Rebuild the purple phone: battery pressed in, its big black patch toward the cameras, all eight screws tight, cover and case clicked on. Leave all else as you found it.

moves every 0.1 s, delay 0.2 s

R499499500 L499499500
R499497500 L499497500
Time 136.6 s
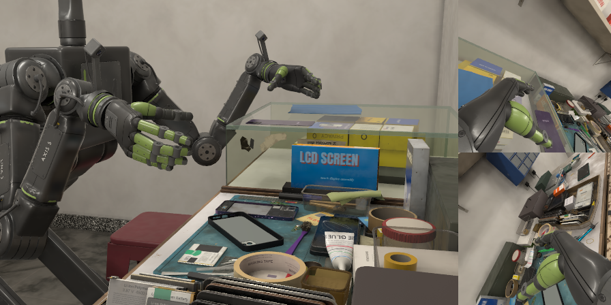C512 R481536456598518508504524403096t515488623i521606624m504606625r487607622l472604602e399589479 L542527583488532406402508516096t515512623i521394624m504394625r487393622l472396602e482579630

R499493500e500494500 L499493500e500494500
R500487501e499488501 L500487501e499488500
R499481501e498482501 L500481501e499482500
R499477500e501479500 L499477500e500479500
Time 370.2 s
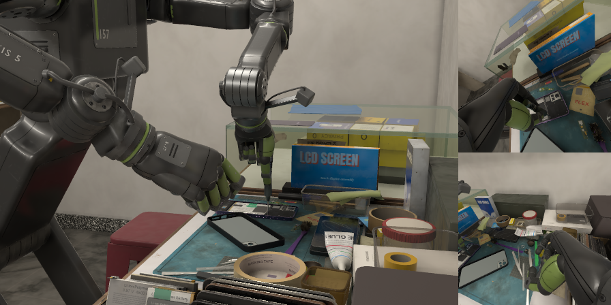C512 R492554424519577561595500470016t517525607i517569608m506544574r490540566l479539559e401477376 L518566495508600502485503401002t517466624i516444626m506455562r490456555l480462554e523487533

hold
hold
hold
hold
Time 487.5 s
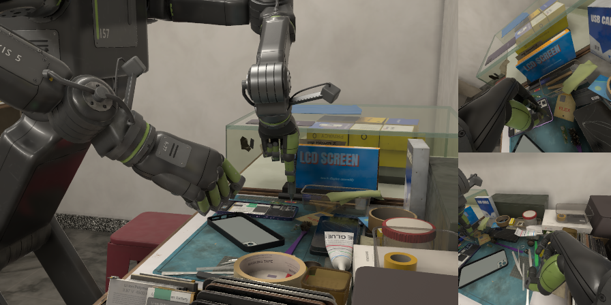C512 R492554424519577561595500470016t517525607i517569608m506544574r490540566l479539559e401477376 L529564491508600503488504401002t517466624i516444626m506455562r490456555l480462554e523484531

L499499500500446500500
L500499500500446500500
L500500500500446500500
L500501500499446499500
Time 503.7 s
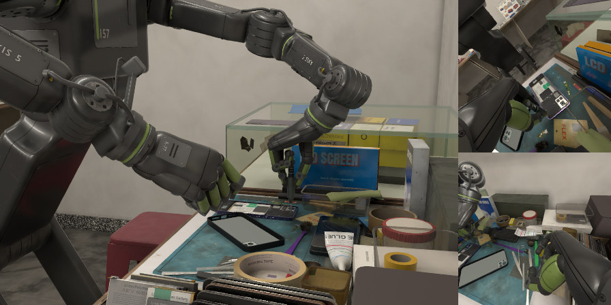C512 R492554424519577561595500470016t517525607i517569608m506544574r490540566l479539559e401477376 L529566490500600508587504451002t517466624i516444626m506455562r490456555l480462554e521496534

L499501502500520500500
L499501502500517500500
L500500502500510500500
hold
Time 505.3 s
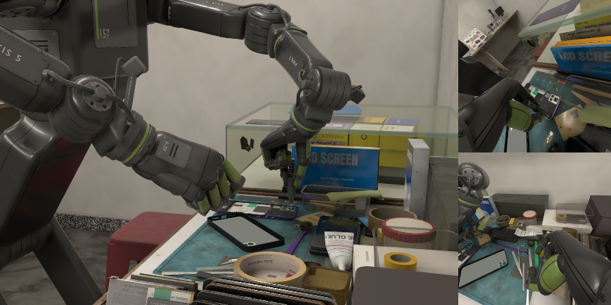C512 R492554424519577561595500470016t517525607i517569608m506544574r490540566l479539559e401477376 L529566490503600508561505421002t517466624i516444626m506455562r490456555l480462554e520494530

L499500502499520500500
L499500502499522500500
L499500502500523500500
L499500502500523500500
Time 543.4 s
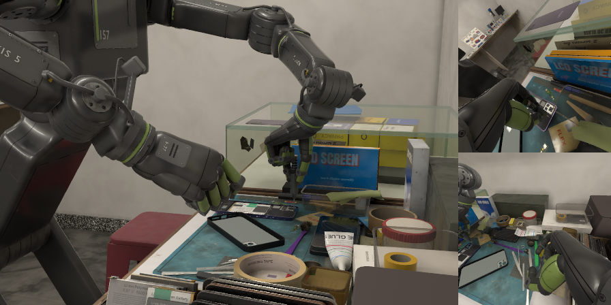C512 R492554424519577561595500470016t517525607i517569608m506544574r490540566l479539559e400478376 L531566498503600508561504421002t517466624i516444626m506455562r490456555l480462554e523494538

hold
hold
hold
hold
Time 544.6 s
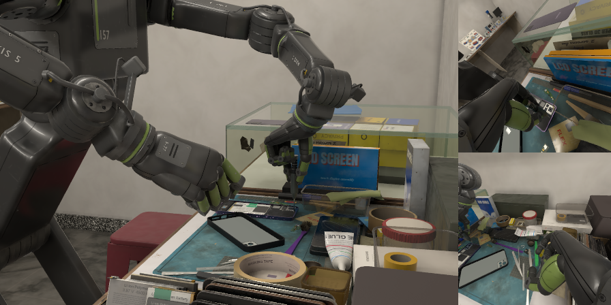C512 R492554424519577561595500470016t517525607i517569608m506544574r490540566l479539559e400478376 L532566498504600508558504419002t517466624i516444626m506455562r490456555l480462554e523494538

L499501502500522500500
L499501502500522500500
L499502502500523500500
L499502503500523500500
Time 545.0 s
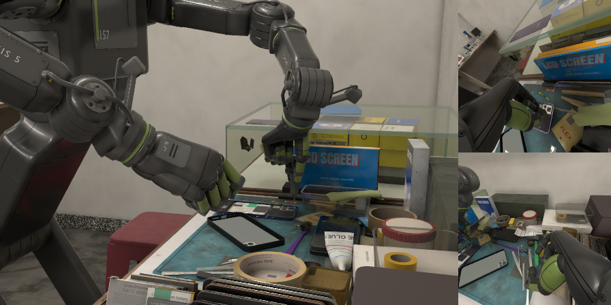C512 R492554424519577561595500470016t517525607i517569608m506544574r490540566l479539559e400478376 L531566498506600507533504406002t517466624i516444626m506455562r490456555l480462554e524491537

L499501503500522500500
L500501502500522501500
L500502502500523501500
L499502502500523500500
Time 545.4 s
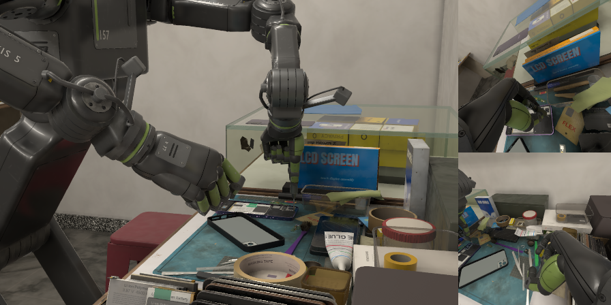C512 R492554424519577561595500470016t517525607i517569608m506544574r490540566l479539559e400478376 L531566499508600504496504400002t517466624i516444626m506455562r490456555l480462554e524487537

L499501502500522500500
L499502502500522500500
L500502503500520500500
L500501503500516500500
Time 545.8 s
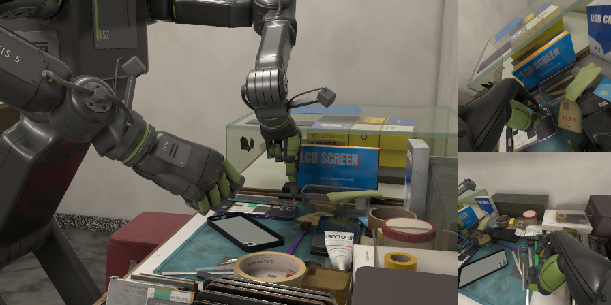C512 R492554424519577561595500470016t517525607i517569608m506544574r490540566l479539559e400478376 L532566499509600501464504407002t517466624i516444626m506455562r490456555l480462554e525483539

L499501502500510500500
hold
hold
hold
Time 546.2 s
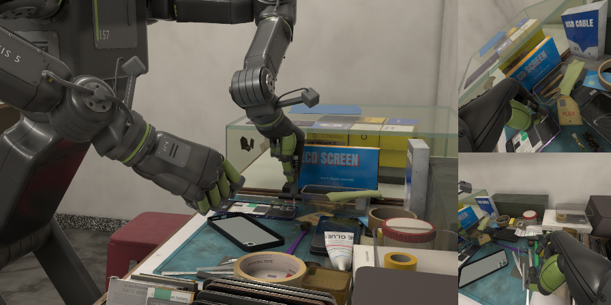C512 R492554424519577561595500470016t517525607i517569608m506544574r490540566l479539559e401478376 L532566499509600499447505416002t517466624i516444626m506455562r490456555l480462554e526482541

hold
hold
hold
hold
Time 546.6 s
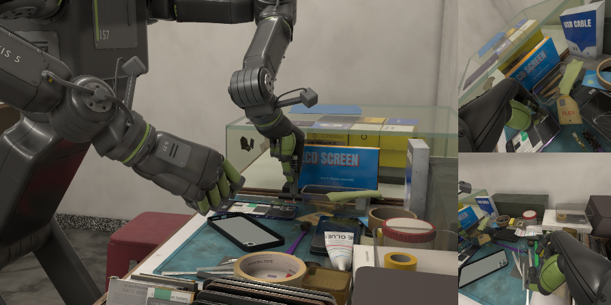C512 R492554424519577561595500470016t517525607i517569608m506544574r490540566l479539559e400478376 L532566499509600499447505416002t517466624i516444626m506455562r490456555l480462554e526482541

hold
hold
hold
hold
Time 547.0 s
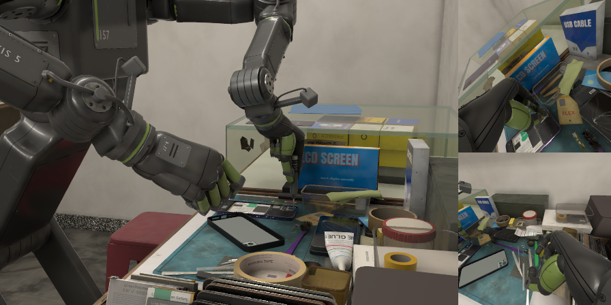C512 R492554424519577561595500470016t517525607i517569608m506544574r490540566l479539559e400478376 L532566499509600499447505416002t517466624i516444626m506455562r490456555l480462554e526482541

L500502502500506501500
L500502502500513501500
L500501502500518500500
L500501502500521500500e502502513
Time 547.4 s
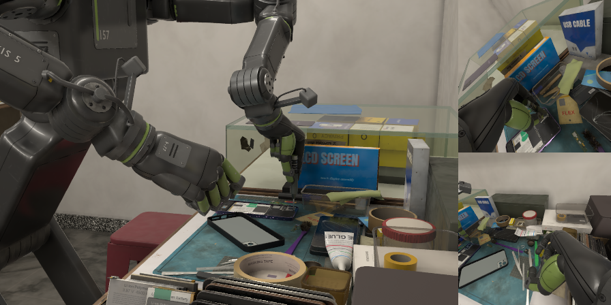C512 R492554424519577561595500470016t517525607i517569608m506544574r490540566l479539559e400478376 L532566499509600499444504417002t517466624i516444626m506455562r490456555l480462554e526481541

L500502502500523500500e503506519
L500502502500523500500e502508520
L499501502500522500500
L499501502500522500500
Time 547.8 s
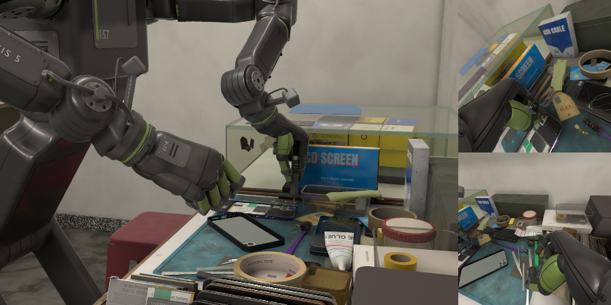C512 R492554424519577561595500470016t517525607i517569608m506544574r490540566l479539559e401478376 L532566499508600496422504437002t517466624i516444626m506455562r490456555l480462554e527481546

L500501501500523500500
L500501501500523500500
L500501502500523500500
L500501502500523500500
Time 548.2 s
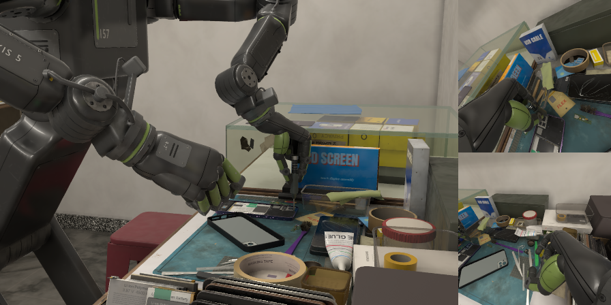C512 R492554424519577561595500470016t517525607i517569608m506544574r490540566l479539559e401477376 L533566499507600494406505466002t517466624i516444626m506455562r490456555l480462554e528479553

L500501501500522500500
L500501501500522500500
L500501501500520500500e499500520
L499501502500516500500e499506522
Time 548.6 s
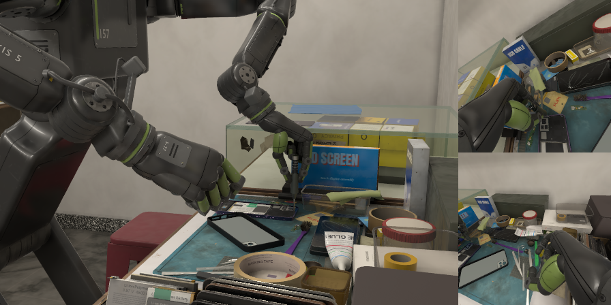C512 R492554424519577561595500470016t517525607i517569608m506544574r490540566l479539559e401477376 L533566499504600492400505502002t517466624i516444626m506455562r490456555l480462554e528473561

L499501502500509500500
hold
L499501501500501500500
hold
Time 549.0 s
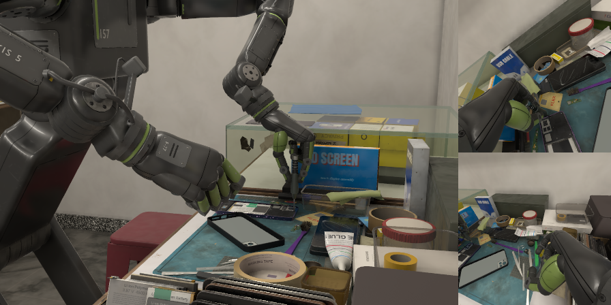C512 R492554424519577561595500470016t517525607i517569608m506544574r490540566l479539559e401477376 L533566499503600491402505520002t517466624i516444626m506455562r490456555l480462554e528475566

hold
hold
hold
hold
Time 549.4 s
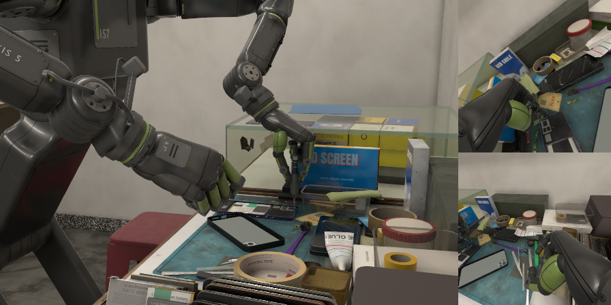C512 R492554424519577561595500470016t517525607i517569608m506544574r490540566l479539559e401477376 L533566499503600491402505521002t517466624i516444626m506455562r490456555l480462554e528475567

hold
hold
hold
hold
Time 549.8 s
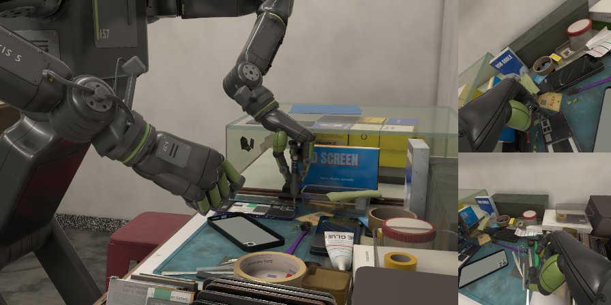C512 R492554424519577561595500470016t517525607i517569608m506544574r490540566l479539559e401477376 L533566499503600491402505521002t517466624i516444626m506455562r490456555l480462554e528475567

L499499502e500504504
L499497502e499506507
L500495501e499505507
L500493501500499500500e499503505
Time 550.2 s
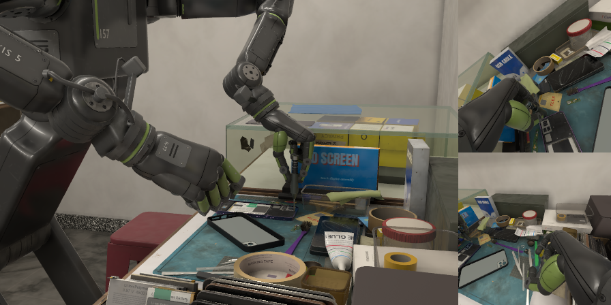C512 R492554424519577561595500470016t517525607i517569608m506544574r490540566l479539559e401477376 L533566499503600491402505521002t517466624i516444626m506455562r490456555l480462554e528475567

R499499501 L499495501500492500500
L499497501500484500500
L500498501500475500500
L499498501500467500500
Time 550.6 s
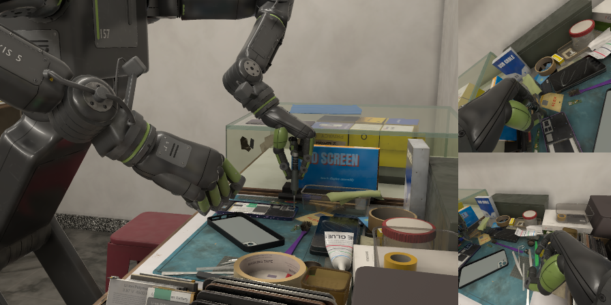C512 R492554424519577561595500470016t517525607i517569608m506544574r490540566l479539559e401477376 L533565499503600492402504517002t517466624i516444626m506455562r490456555l480462554e527477569

L498499501500457500500e500516465
L498499501500449500500
L498498500500446500500e496517462
L497498500500445500500e494513464
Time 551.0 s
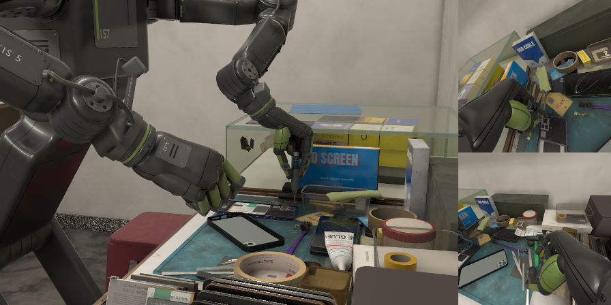C512 R492554424519577561595500470016t517525607i517569608m506544574r490540566l479539559e401477376 L533564499507600494409504460002t517466624i516444626m506455562r490456555l480462554e527485554

L497498500500446500500e495504469
L498499500500446500500e495496471
L499499500500445500500e495495475
L499498499500446500500
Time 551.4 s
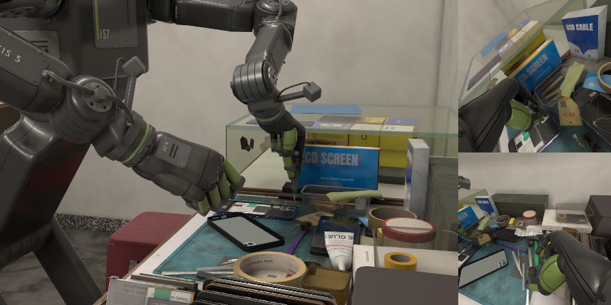C512 R492554424519577561595500470016t517525607i517569608m506544574r490540566l479539559e401477376 L532564499509600500457504410002t517466624i516444626m506455562r490456555l480462554e526488544

L499499499500446500500
L499501500500446500500
L500500500500446500500
L500500500499446500500
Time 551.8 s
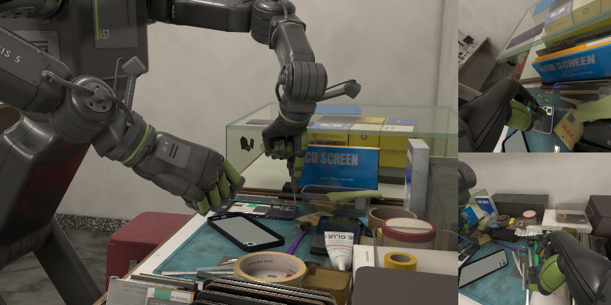C512 R492555424519577561595500470016t517525607i517569608m506544574r490540566l479539559e400478376 L532564498505600508546505411002t517466624i516444626m506455562r490456555l480462554e524491537

L500500500499446499500
L500501501500446499500
L501500501500453500500
L500500501499461500500
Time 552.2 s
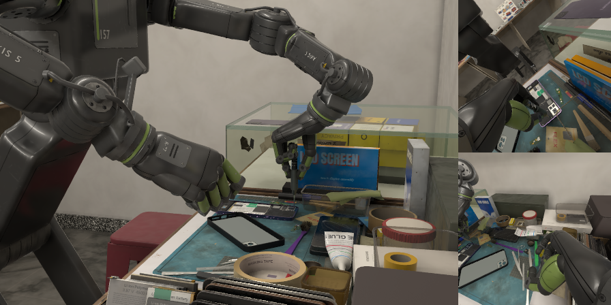C512 R492554424519577561595500470016t517525607i517569608m506544574r490540566l479539559e400478376 L532564497498600509596504472002t517466624i516444626m506455562r490456555l480462554e525496547

L500499501499471500500
L500499501500480500500
L500499501500489500500
hold
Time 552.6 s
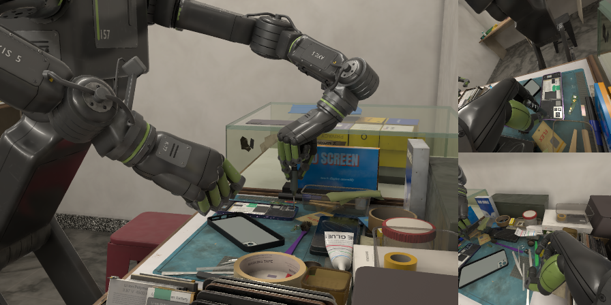C512 R492554424519577561595500470016t517525607i517569608m506544574r490540566l479539559e400478376 L532564497494600507598505521002t517466624i516444626m506455562r490456555l480462554e525498557

hold
hold
L499501501
L499503501
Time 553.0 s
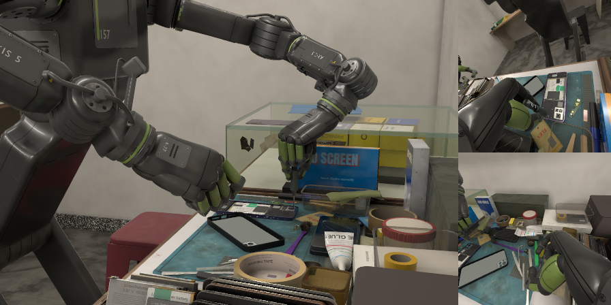C512 R492555424519577561595500470016t517525607i517569608m506544574r490540566l479539559e400478376 L532564497493600506595505530002t517466624i516444626m506455562r490456555l480462554e525498560

L499503501
L499502502
L499502502
hold
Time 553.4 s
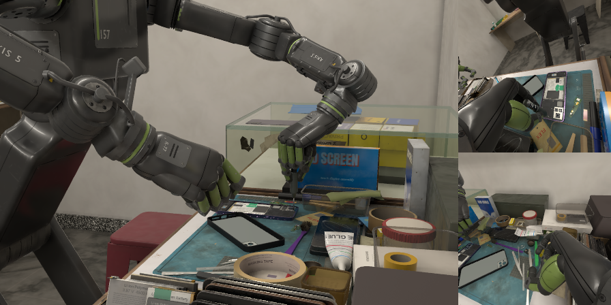C512 R492554424519577561595500470016t517525607i517569608m506544574r490540566l479539559e400478376 L532566497493600506595505530002t517466624i516444626m506455562r490456555l480462554e525498559

L499501501
hold
hold
hold
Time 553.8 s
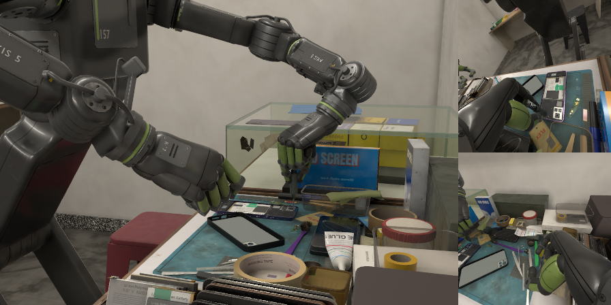C512 R492554424519577561595500470016t517525607i517569608m506544574r490540566l479539559e400478376 L532566497493600506595505530002t517466624i516444626m506455562r490456555l480462554e525499559

hold
L499501501500506500500
L499501501500513500500
L499501501500518500500
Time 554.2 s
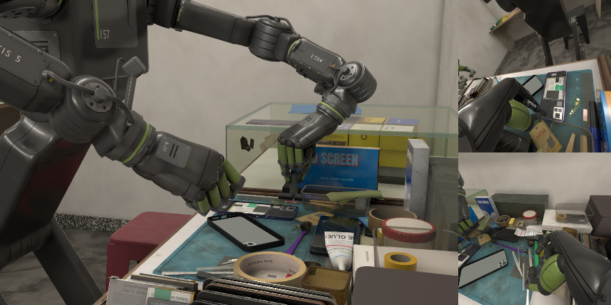C512 R492554424519577561595500470016t517525607i517569608m506544574r490540566l479539559e401478376 L532566497493600506595505529002t517466624i516444626m506455562r490456555l480462554e525499559

L499501502500521500500
L498501502500523500500
L498501502500523500500
L499501502500523500500
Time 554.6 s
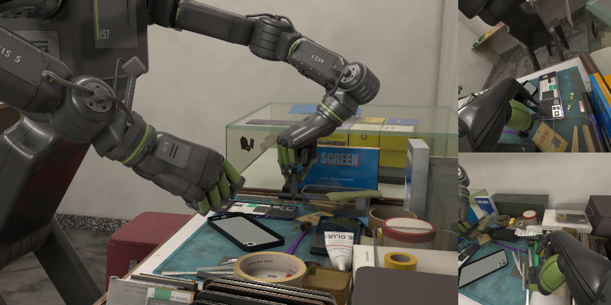C512 R492555424519577561595500470016t517525607i517569608m506544574r490540566l479539559e401478376 L532566497495600508600505498002t517466624i516444626m506455562r490456555l480462554e525498551

L499501502500523500500
L499501501500523500500
L499501501500522500500
L498501502500522500500
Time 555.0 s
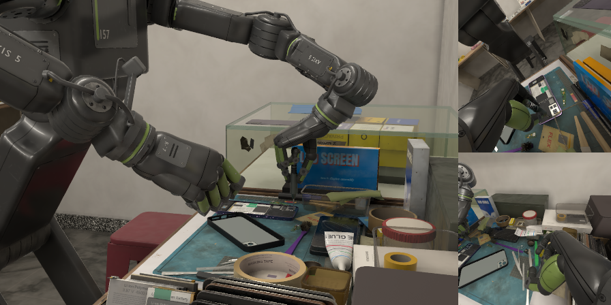C512 R492554424519577561595500470016t517525607i517569608m506544574r490540566l479539559e401478376 L531566497498600509595505470002t517466624i516444626m506455562r490456555l480462554e524497545

L498501502500523500500
L499501502500523500500
L499501502500522500500
L499501502500520500500
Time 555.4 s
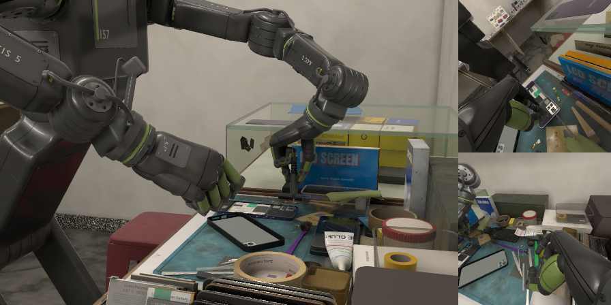C512 R492554424519577561595500470016t517525607i517569608m506544574r490540566l479539559e401478376 L531566497501600509578505437002t517466624i516444626m506455562r490456555l480462554e523495539

L499501502500517500500
L499501501500510500500
L499501501
hold
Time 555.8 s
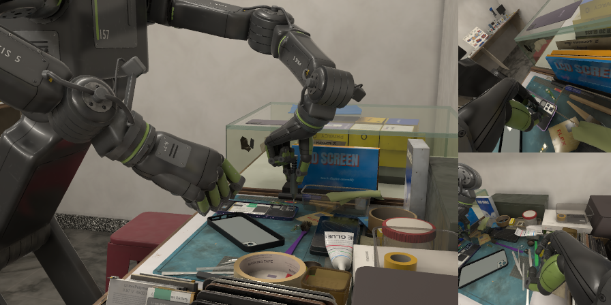C512 R492554424519577561595500470016t517525607i517569608m506544574r490540566l479539559e401478376 L531566498503600508561505421002t517466624i516444626m506455562r490456555l480462554e523494538

hold
hold
hold
hold
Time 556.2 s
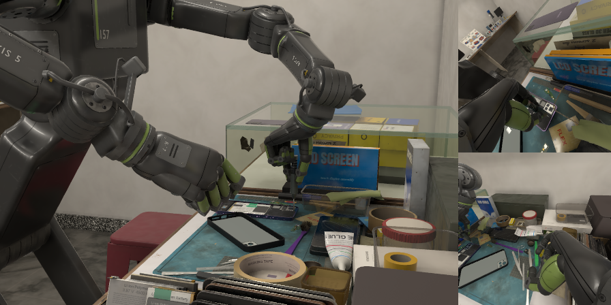C512 R492554424519577561595500470016t517525607i517569608m506544574r490540566l479539559e401478376 L531566498503600508561505421002t517466624i516444626m506455562r490456555l480462554e523494538

hold
hold
hold
hold
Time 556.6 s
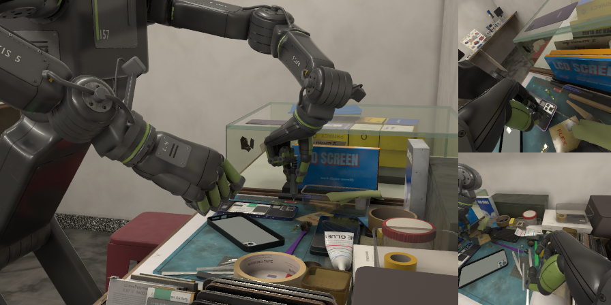C512 R492554424519577561595500470016t517525607i517569608m506544574r490540566l479539559e401478376 L531566498503600508561505421002t517466624i516444626m506455562r490456555l480462554e523494538

hold
L499501502500506500500
L499501502500513500500
L499501502500519500500
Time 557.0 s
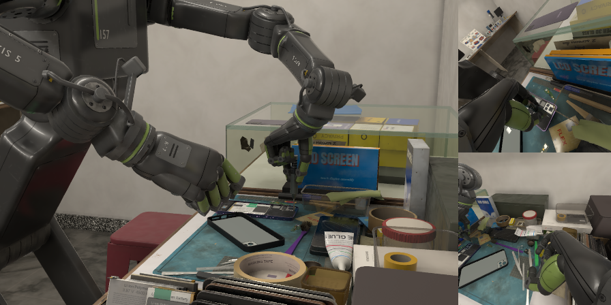C512 R492554424519577561595500470016t517525607i517569608m506544574r490540566l479539559e401478376 L531566498503600508560505420002t517466624i516444626m506455562r490456555l480462554e523494538

L499501502500522500500
L499501502500522500500
L499501502500522500500
L499501502500523500500
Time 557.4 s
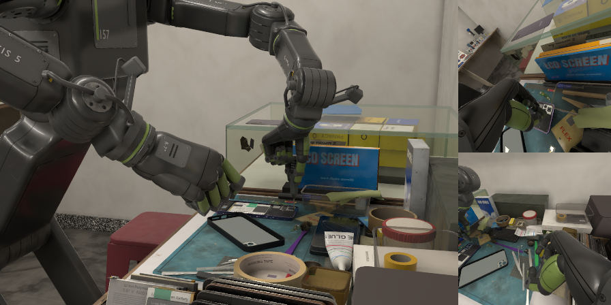C512 R492554424519577561595500470016t517525607i517569608m506544574r490540566l479539559e401478376 L531566498506600507533505406002t517466624i516444626m506455562r490456555l480462554e523492537

L499501502500523500500
L499501502500522500500
L500502502500522500500
L500501502500523500500
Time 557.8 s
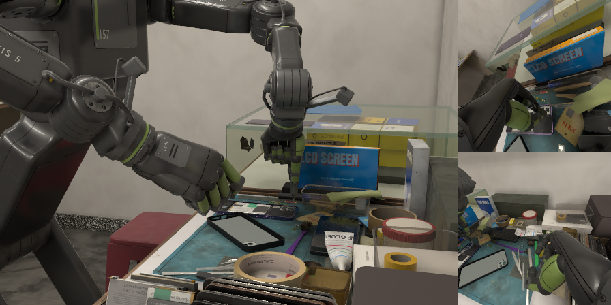C512 R492554424519577561595500470016t517525607i517569608m506544574r490540566l479539559e401478376 L531566498508600505504505400002t517466624i516444626m506455562r490456555l480462554e524489537

L499501502500523500500
L499502502500522500500
L500501502500522500500
L499501502500520501500
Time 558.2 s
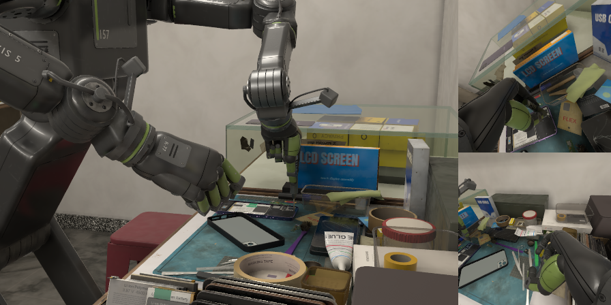C512 R492554424519577561595500470016t517525607i517569608m506544574r490540566l479539559e401478376 L532566499509600502471505404002t517466624i516444626m506455562r490456555l480462554e525486539

L499501502500516501500
L499502502500509500500
L499502501500504500500
L499501501
